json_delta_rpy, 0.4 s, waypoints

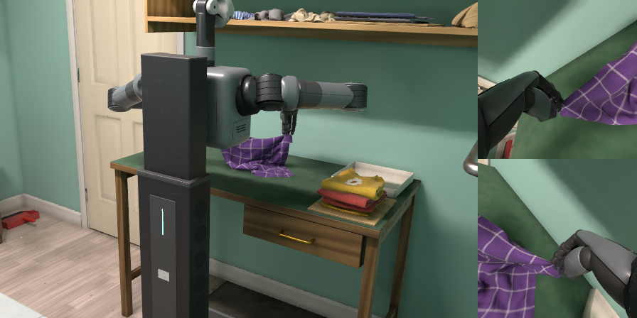R 568 -51 169, 1 1 -100, 94 33 1, 0, tips 15 50 120, 24 55 124, 6 56 124, -13 51 121. L 471 225 165, 0 1 -100, -98 -20 -1, 0, tips 16 -48 120, 24 -57 124, 6 -56 124, -13 -52 121. Base. Camera -1215 -900 637, 82 49 -29, 52 -85 3

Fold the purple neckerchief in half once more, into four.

{"right": {"position": {"x": -28.6, "y": -32.9, "z": 3.8}, "rotation": {"roll": -0.3, "pitch": 0.0, "yaw": -7.3}, "thumb": {"thumb_x": 5.3, "thumb_y": 17.6, "thumb_z": -9.1}, "index": {"index_x": -1.0, "index_y": -13.6, "index_z": -6.4}, "middle": {"middle_x": 0.0, "middle_y": -8.5, "middle_z": -4.1}, "ring": {"ring_x": -0.1, "ring_y": -0.1, "ring_z": 0.0}}, "left": {"position": {"x": 6.6, "y": -23.9, "z": 3.7}, "rotation": {"roll": 0.1, "pitch": 0.1, "yaw": -4.4}, "thumb": {"thumb_x": 4.5, "thumb_y": -18.1, "thumb_z": -9.2}, "index": {"index_x": -0.9, "index_y": 16.3, "index_z": -7.0}, "middle": {"middle_x": 0.0, "middle_y": 7.6, "middle_z": -3.3}, "ring": {"ring_x": -0.2, "ring_y": -0.8, "ring_z": 0.0}}}
